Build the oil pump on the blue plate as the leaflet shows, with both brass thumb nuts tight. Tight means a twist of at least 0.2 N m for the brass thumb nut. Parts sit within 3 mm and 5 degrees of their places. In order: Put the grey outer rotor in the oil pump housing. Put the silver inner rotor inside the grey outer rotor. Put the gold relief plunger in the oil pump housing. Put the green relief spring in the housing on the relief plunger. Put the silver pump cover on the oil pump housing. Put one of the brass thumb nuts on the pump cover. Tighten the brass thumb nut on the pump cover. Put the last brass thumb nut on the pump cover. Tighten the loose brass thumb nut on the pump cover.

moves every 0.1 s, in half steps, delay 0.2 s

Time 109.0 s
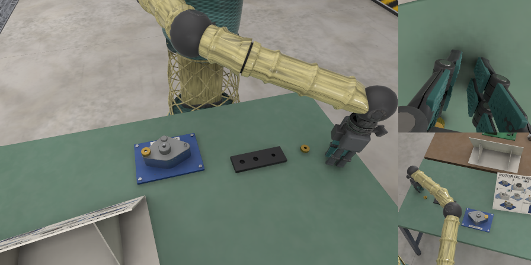C551 R604663357500600500474500403018e494582401

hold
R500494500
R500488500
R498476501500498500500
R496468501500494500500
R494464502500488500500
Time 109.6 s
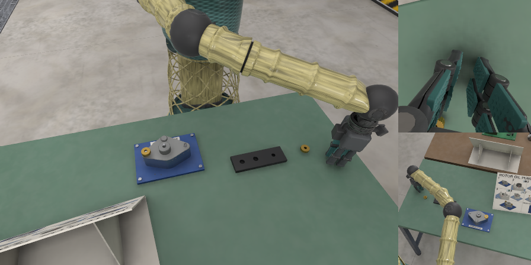C551 R604662357500600500474500403018e494581401

R491466503500482500505
R485474506500472500500
R481480507500466500503
R481486507501464502500
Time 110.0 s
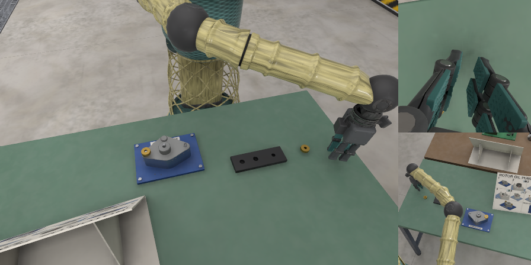C551 R603654357501600500483500402023e492577401

R479488508501464502509
R480490509500464500500
R479490508500466500513
R479490506501466502500
